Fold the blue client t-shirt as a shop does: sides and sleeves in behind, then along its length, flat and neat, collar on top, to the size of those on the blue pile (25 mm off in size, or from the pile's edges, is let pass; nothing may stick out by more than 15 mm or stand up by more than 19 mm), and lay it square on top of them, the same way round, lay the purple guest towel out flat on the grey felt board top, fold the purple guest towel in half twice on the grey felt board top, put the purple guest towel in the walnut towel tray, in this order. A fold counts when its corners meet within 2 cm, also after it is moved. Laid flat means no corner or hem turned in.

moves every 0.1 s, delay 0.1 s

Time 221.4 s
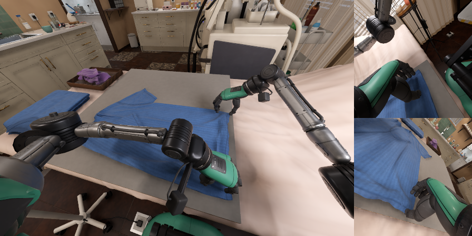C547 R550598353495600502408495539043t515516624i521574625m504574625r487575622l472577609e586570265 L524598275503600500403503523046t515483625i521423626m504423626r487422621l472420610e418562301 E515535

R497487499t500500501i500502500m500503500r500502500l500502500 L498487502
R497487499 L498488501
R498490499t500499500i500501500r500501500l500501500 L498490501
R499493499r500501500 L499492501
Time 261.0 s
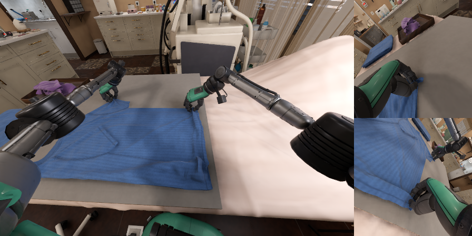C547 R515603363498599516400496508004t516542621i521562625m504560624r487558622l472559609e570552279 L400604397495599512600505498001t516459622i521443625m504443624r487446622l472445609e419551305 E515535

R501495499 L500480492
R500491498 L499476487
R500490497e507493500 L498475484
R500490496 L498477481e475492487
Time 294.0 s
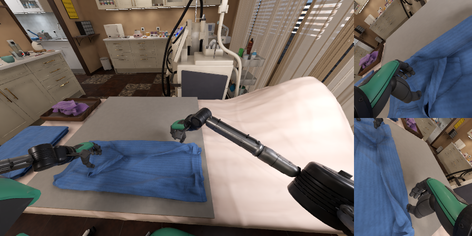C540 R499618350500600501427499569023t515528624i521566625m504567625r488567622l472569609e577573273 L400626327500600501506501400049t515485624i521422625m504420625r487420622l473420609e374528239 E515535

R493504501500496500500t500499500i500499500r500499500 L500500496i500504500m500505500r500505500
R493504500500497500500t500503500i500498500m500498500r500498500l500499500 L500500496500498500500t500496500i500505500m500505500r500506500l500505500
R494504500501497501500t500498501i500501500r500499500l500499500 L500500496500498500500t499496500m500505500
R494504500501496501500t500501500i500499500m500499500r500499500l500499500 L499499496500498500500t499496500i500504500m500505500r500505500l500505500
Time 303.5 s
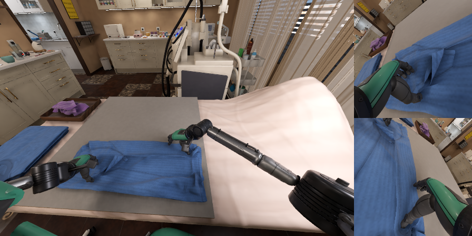C540 R499630344499600501417499555096t514488623i521606624m504606625r487606622l472603602e577577270 L402630314500600501531501405066t515492624i521411626m504410625r487416621l472414609e374532231 E515535

R499487500t500502500i500499500m500499500r500500499l501500500 L500485500t500503500i500500499m500500501r500495500l501498500e502496490
R499489500t501504501i500495501m500496500r500497500l501498501 L500487500500498500500t500503500i500499500m500499500r500496500l500497499
R500494500500501500500t501506503i500495502m500499500r500494500l500495503 L500493500500497500500t500499500m500501500r500501500l501500500
R500498500t501511503i500493502m500497500r500493500l500495503 L500498501500496500500t500498500i500502500l500499500
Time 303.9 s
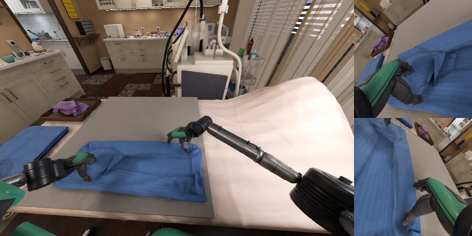C540 R499626345499600501417499555096t514491623i521603625m504603625r487603622l472602603e578576271 L402625314500600501533501406072t515496625i521410625m504410626r487410621l473410609e375531228 E515535

R500499500500502500500t501502500i500495500m500497500r500498500l500501500 L501499502500495500500t500493500i500505500m500502500r500503500l500501500
R501499500t500501500i500496500m500495500r500497500l500499500 L501499502500495500500t500498500i500501500m500503500
Rt500499499i500498499m500495500r500497500l500497502 L501499502500495500500t500499500i500501500m500501500r500504500l500502500
R502500499500501500500i500496500m500495500r500495500l500496502 L501500503500495500500t500495500i500503500m500502500
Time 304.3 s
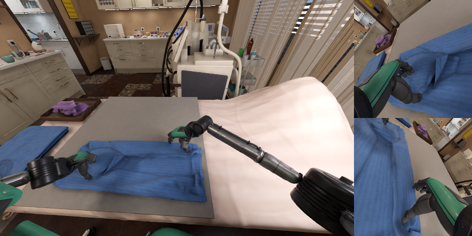C540 R499625344499600501418499557086t515496625i521597626m504598625r487597622l473597606e578575271 L403625314500600501539501408065t515492625i521412626m504412626r487413621l474414610e375532228 E515535

R502500499500502500500t500500499i500496500m500495500r500496500l500497501 L501500503500495500500t500498500i500502500m500503500r500503500l499498499
R502500499t500502499i500495500m500495500r500495500l500497501 L501500504500496500500t500497500i500504500m500505500r500502500l499499499
R502499499500501500500t500505500i500496500m500495500r500496500l500498501 L501499504500496500500t500498500i500501500m500501500r500504500l499501499
R503499499500501500500i500496500m500495500r500496500l500496501 L501499505500495500500t500501500m500501500r500501500l499499499
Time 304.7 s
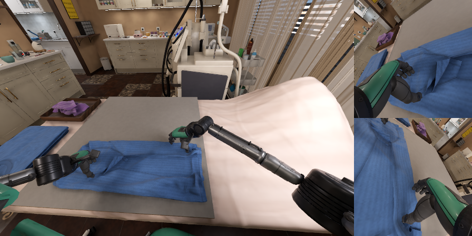C540 R500625344499600501419499559078t515499624i521591625m504592625r487591622l472593608e579576270 L403625316500600501545501411058t515489625i521416626m504416626r487416621l474417611e374533231 E515535

R503499500t500505500i500496500m500495500r500496500l500496501 L501499505500495500500t500497500i500504500m500505500r500503500l499496498
R503500500500501500500t500504500i500496500m500495500r500495500l500495501 L501499506500495500500t500496500r500503500l499495498
R503499499500502500500t500505500i500496500m500495500r500496500l500496501 L501499506500495500500i500505500m500505500r500504500l499496498
R503499499t500504500i500495500m500495500r500496500l500496500 L502500506500495500500t500500499i500501500m499501500r500503500l499503498
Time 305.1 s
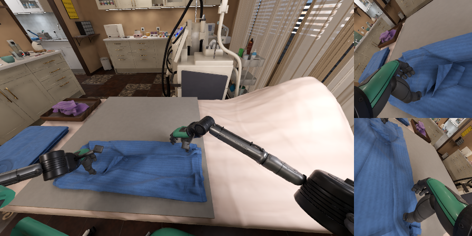C540 R501625344499600501420499560066t515504624i521586625m504586625r487586622l472588609e580576270 L403625318500600501551501414051t515486625i521420626m505420626r487420621l474418611e374534234 E515535

R503499499500501500500t500505500i500495500m500496500r500496500l500496500 L502500506500495500500t500495499i500503499m500502499r500504500l499505498
R503500499500501500500t500504500i500495500m500496500r500495500l500496500 L503499507500496500500t500497500i500504500m500504500l499494498
R504500499500502500500t500505500i500496500m500496500r500496500l500496500 L502499507500496501500t500499500i500501500m500501500r500504500l499496499
R504499499t500504500i500496500m500495500r500496500l500496500 L502499507500495501500t500496500i500503500m500502500l500504500
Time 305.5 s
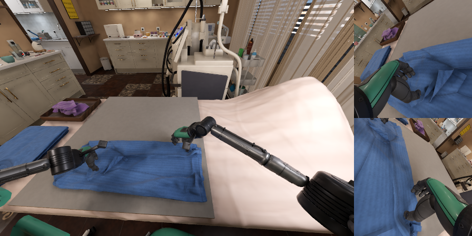C540 R502625344499600501421499562055t515510625i521580625m504580625r487580622l472582609e581576269 L404624321500600501557501418044t515483624i521424625m504423625r487424621l472417610e373536238 E515535

R504499499500501500500t500505500i500496500m500496500r500496500l500496500 L502500507500495500500t500498500i500503500m500503500r500503500l500502500
R504500499500501500500t500505500i500495500m500495500r500495500l500496500 L502499508500495500500t500496500i500505500m500505500r500503500l500504500
R504500498t500505500i500496500m500496500r500496500l500496500 L502499508500495500500t500497500i500505500m500505500r500503500l500503500
R504499498500501500500t500505500i501496500m500496500r500495500l500496500 L503499509500495500500t500497500i500505500m500505500r500503500l500508500
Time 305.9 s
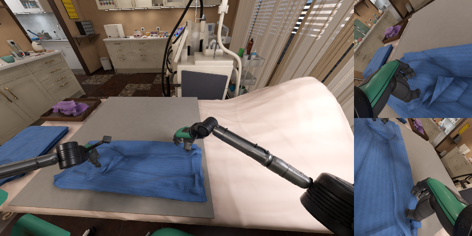C540 R504625343499600501422499563044t515516625i520574626m504574625r487575622l472577609e583576268 L405624324499600501563501422037t515480624i521428625m504427625r487428621l472422610e373537244 E515535

R505499499500502500500t500505500i501496500m500496500r500496500l500496500 L502500509500495500500t500497500i500504500m500505500r500503500l500504500
R505500499t500505500i500495500m500496500r500495500l500496500 L502500508500496500500t500497500i500503500m500504500r500503500l500504500
R505500499500501500500t500505500i500496500m500496500r500496500l500496500 L503500508500496500500t500497500i500503500m500503500r500503500l500504500
R504500498500501500500t500505500i500496500m500495500r500496500l500495500 L502499509500495500500t500497500i500503500m500503500r500503500l500504500
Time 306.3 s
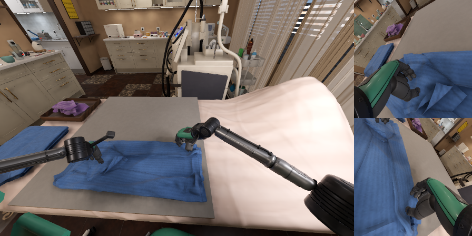C540 R506625343499600501424499565033t515522625i521569626m504569625r487569622l472572609e584576267 L406624328500600501568501427028t515476624i521433625m504433625r487432621l472428610e374538249 E515535

R504500498t500505500i500496500m500496500r500496500l500496500 L502499509500495500500t500496500i500504500m500503500r500504500l500505500
R504500498500501500500t500505500i500496500m500496500r500496500l500496500 L503499508500496500500m500503500
R504499499t500505500i500496500m500497500r500497500l500497500 L502500508500496500500t500496500i500502500r500502500l500503500
R503499499500501500500m500499500r500498500 L502500506500497500500t500499500i501500500r500501500
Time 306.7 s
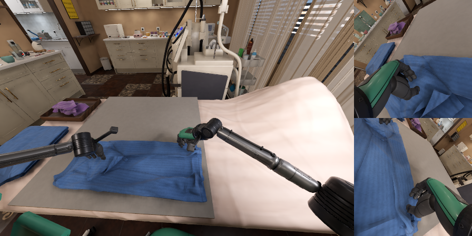C540 R508625342499600501425498566021t515528625i521564626m504564625r487564622l472567609e586576266 L407624331500600501573501431020t516472624i521437625m504437625r487436621l472433610e374539255 E515535

R502500500t500507498i500496499m500498499 L501500504500498500500t500496499i500503499m500502499
R502500500t500501500i500500499m500499500 Lt499498500i500501500m500501500
Ri500501500 Lt500497500i500502500m500501500
Rt500499501 Lt500493498i500504499m500502499
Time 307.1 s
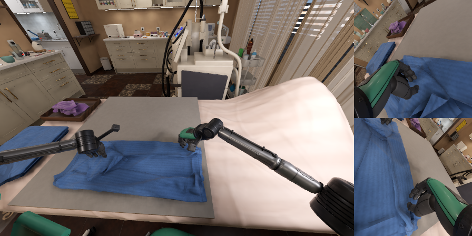C540 R509625342499600501425499566015t515532624i521561625m504562625r487563622l472565609e587576266 L407624333500600501574500433016t515469624i521438625m504438625r487437621l472435610e375539258 E515535

Lt500500501i500499500m500499500
hold
hold
R500506499 L500506500t500501500
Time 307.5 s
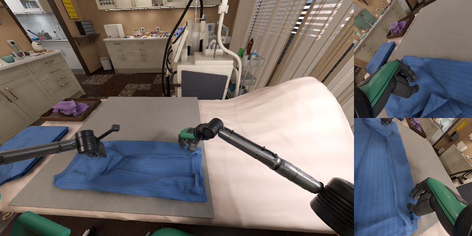C540 R509625342499600501425499566016t515532625i521563625m504562625r487563622l472565609e587576266 L407624333500600501574500433015t515468625i521438625m504438625r487437621l472435610e375539258 E515535

R499511499 L500512500
L500510500
R500503500
R501500500
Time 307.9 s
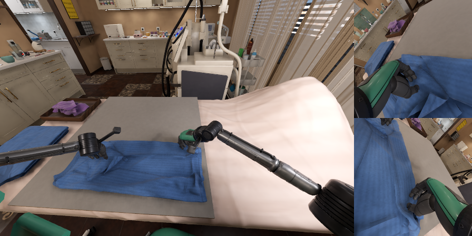C540 R508628342499600501425499566016t515532625i521563625m504562625r488563622l472565609e586578265 L407628333500600500574500433016t515468624i521438625m504437625r487437621l472435610e375539259 E515535

hold
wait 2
R500504500 L500505500
R500508500 L500509500
R500508500 L500507500
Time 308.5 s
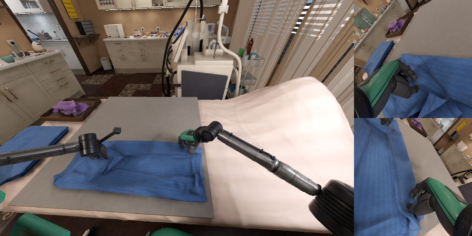C540 R509629342499600501425499566016t515532625i521563625m504562625r488563622l472565609e586578265 L407629333500600500574500433016t515468624i521438625m504437625r487437621l472435610e375539260 E515535

L500502500
R500503499
hold
Rt499499499
Lt500501500m500501500
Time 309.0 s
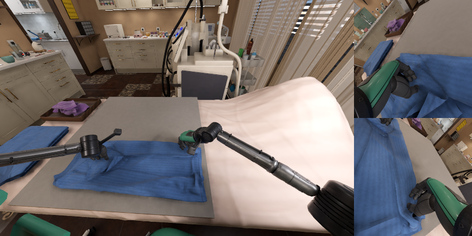C540 R509630342499600502425498566016t515531624i521562625m504562625r487563622l472565609e586578265 L407630333500600501574500433016t515468624i521438625m504437625r487437621l472435610e376540261 E515535

hold
L500500501m499500500
Rt500502500i500499500m500499500r500495500l500495500 Li500500501
Rt501506499i500496499m500498499r500494500l500494500
Rt501510498i500494499m500497499
hold
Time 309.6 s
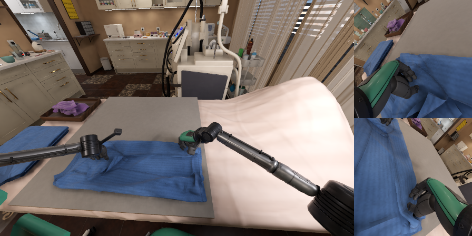C540 R509630342499600502425498566012t515534623i521560625m504561625r488558622l472560609e586578265 L407630333500600501574500433016t515469624i521438626m503438625r487437621l472435610e376540261 E515535

Rt500504499i500498499r500499500l501498500
Rt500500501r500498500 L500501500m501500501
Rt500497501i500501500l500498500 L500502500
Rt500496501m500500501 L500503500
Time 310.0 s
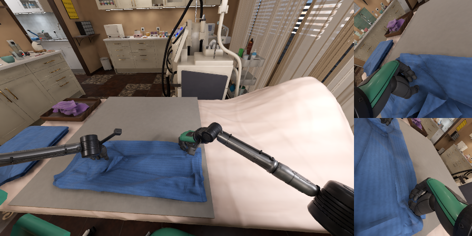C540 R509630342499600502425498566004t516539623i521557624m504559624r488555621l473558609e586578265 L407630333500600501574500433016t515469624i521438626m504438626r487437621l472435610e376540261 E515535

Ri500501501 Li501499499
Rt500496501 Lm500499500
Ri500501501l500499500 Li500498500
Rr500499500
Rt499496501
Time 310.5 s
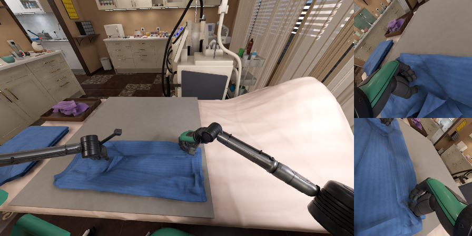C540 R508630342499600502425498566006t516537623i521558625m504559625r488555621l472556609e586578265 L407631333500600501574501433016t515469624i521438625m504438625r487437621l472435610e376540262 E515535

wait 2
R501502499 L501502500t500502500i500497500m500497500r500498500l500499500
Rt500496501i500502500m500501500r500502500l500502500 L502502499500499500500t500504500i500495500m500495500r500497500l500497500
R502502498t500493501i500506500m500505500r500509501l500508500 Lt500506500i500493500m500493500r500496500
R503502497t500494501i500505500m500504500r500509500l501507500 L502502498t500506501i500493501m500494501l500497500
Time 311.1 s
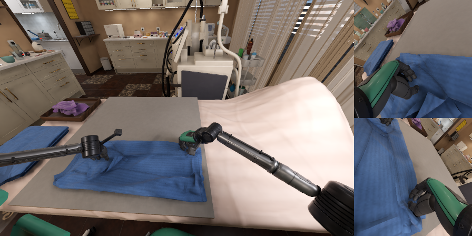C540 R509630342499600502425498566008t516536623i521559625m504559625r488555621l472557609e586578265 L408631333500600501575501434019t515470624i521436625m504435625r487435621l472433610e376540262 E515535

R503502497t499489501i500510500m500509500r500510500l499512500 L502501498t500508501i500492501m499493501r500497500l500497500
R503502498t499492502i500506501m500505501r500508500l500506500 L502501498t500509501i500492501m499493501r500496500l500496500
R503502498t499486502i500510501m500510501r500513500l500509500 L502502498t500510501i501492501m500493501l500496500
R503503498i500506501m500506501r500509500l501503500e504498499 L502502498t500509500i501493500m500494500r500497500l500497500
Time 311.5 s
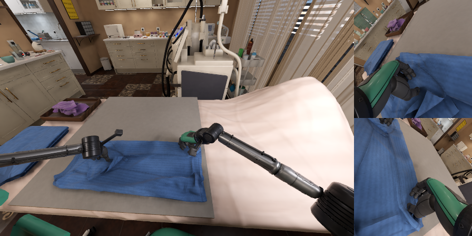C540 R510630341499600502425498566022t515530624i521567625m504567625r488567621l472569609e587578264 L409631332500600501575501434032t515476624i521429625m504429625r487430621l472429610e376540262 E515535

R503503498t499483501i500510500m500510500r500510499l500507500 L502502498t500509500i501493500m500493500r500497500l500497500
R503503498t499488501i500505500m500504500r500499500l500501500 L502502498t500508500i500493500m500493500r500496500l500497500
R503503497t500483499i500509499m500508499r500502500l500506500 Lt500508500m500494501l500496500
R504503497i500505500r500500501l500503500 L502502498t501511500i500493500m500493501r500496500l500495500
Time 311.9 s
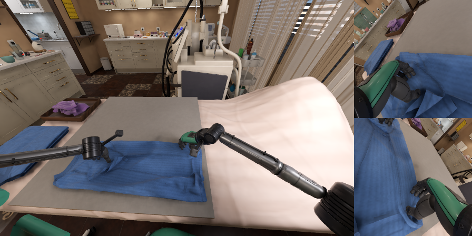C540 R510630340499600502425498566038t515522624i521576625m504575625r488575621l472574609e588578264 L409631332500600501575501434042t515480624i521424625m504423625r487426621l472425610e376540262 E515535

R504503497t500482499i500507499m500508499r500504500l500506500 L502502498
R504502498t499483500i500507500m500508500r500505500l500506500 L503502498t501513500i500492500m500493501r500496500l500496499
R504502498t499485500 L502502498r500497500
R503502498t499490500m500505501r500501500l500501500 L502502498t500509500i500493501m501494501r500496500l500496500
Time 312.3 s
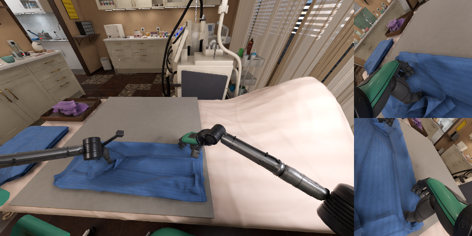C540 R511630340499600502425498566061t515508624i521585625m504584624r488580621l472582610e589578263 L410631331500600501575501434056t516489624i521418625m504418625r487422621l472419609e376540262 E515535

R503502498t500498501i500499501m500501501r500502500l500502500 L502502498t500506500
R504502498t500506501i500496501m500498501r500499500l500499500 L502502498t500503500i500497500r500499500l501500500
R504503497t500510500i500493500m500496500 L502502498t499497500i500501500m499500500r500497500l501498500
R503503497t500510500i500493500 L502502498i500499500m500501500r500498500l500499500
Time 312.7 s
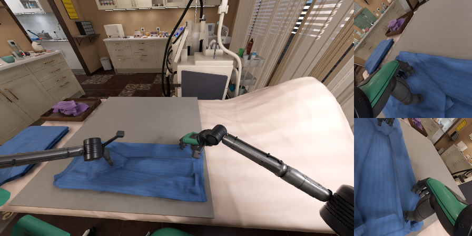C540 R512630339499600502425498566058t516511625i521583626m504585625r488581621l472583610e590578263 L411631330499600501575501434064t516494624i521414626m504415625r487419621l473417609e376540262 E515535

R503503498t500504500i500498500m500499500r500501500l500501500 L502502498m500501500r500498500l500498500
R503503498t500498500i500502500r500503500l500503500 L502502498t500501500m500498500r500496500l500499500
R503503498t500488500i500510500m500507501r500510500l500510499 L502502498t500503500r500495500l501497500
R503503498t499494500i500502499m500499500r500502500l501502500 L503502497t500504500i500499500m500497500r500495500l500495499
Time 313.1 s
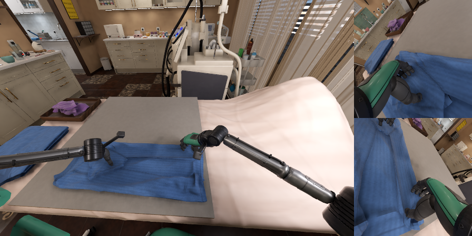C540 R513630338499600502425498566051t515516624i521582626m504584625r488582621l472585610e591578262 L412631330499600501575501434063t515491624i521412626m504414625r487415621l473414609e376540262 E515535

R504503498t499487500i500506499m500504500r500505500l501501500 L503502497t500506500i500498499m500496500r500496500l500495499
R504503497t499489500i500502500m500501500r500500501l500499500 L503502497r500498500
R504503497t499482499i500507500m500508500r500506500l500506498 L503502497t500509500i500497500m500495500r500496500l500497499
R504503497t499487499i500501500m500502500r500499500l500501500 Lt500508500i500499500m500497500r500499500l500499500
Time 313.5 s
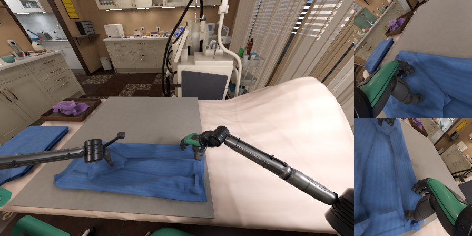C540 R514630337499600502425498566060t516512625i521588625m504586625r488587622l472588609e592578261 L412631329500600501575501434068t515493624i521410625m504410625r487410621l473408608e376540262 E515535

R504503498t499481498i500506500m500508500r500504500l501502500 L503502497t500512499i500495500m500494500r500496500l500497499
R505503498i499504500m500506500r500502500l500501500 L503502497t500510499i500497500m500495500r500498500l500498499
R505503498t499482498i499509500m500511500r500508500l500507497 L503502497t501514498i499493500m500491500r500495500l500496498
R504502498i500506499r500505500l499505498 L503502497t501512499i499496500m500494501r500498500l500498499
